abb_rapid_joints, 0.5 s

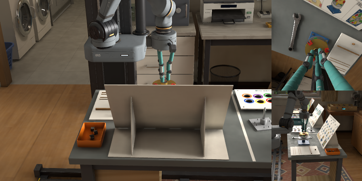R joints -8 -50 19 110 -16 60 154, 392 300 941, 0 0 -100, 92 -39 0, 18. Torso joints 718. Base. Camera 1819 334 1593, -89 -10 -45, -9 100 -4
MoveAbsJ [-7.7,-49.7,19.0,110.0,-15.6,59.5,154.1], vmax, fine, tool0;
g_MoveTo 17.9;
Set_torso [718.4];
Set_base [0.0,0.0,0.0];

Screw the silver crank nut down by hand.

MoveAbsJ [-8.4,-48.8,18.7,110.7,-15.5,59.0,163.6], vmax, fine, tool0;
g_MoveTo 32.9;
Set_base [0.0,-0.2,0.0];
